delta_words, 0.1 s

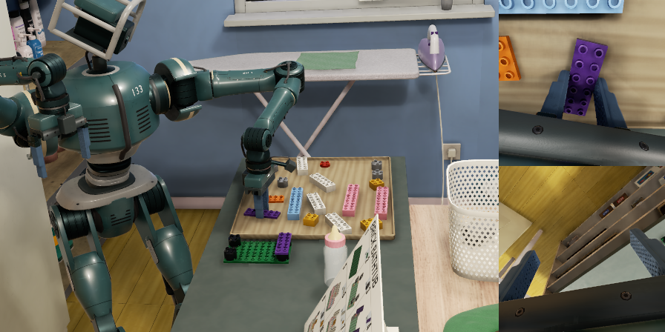R -451 619 1513, 0 100 -1, 62 1 78, 110. L -32 926 1822, 0 100 0, -35 0 -94, 30. Base. Camera 945, -3 40 92, 100 7 0

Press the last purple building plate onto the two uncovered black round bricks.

L left 3 up 16 near 9 cw 3 close 12
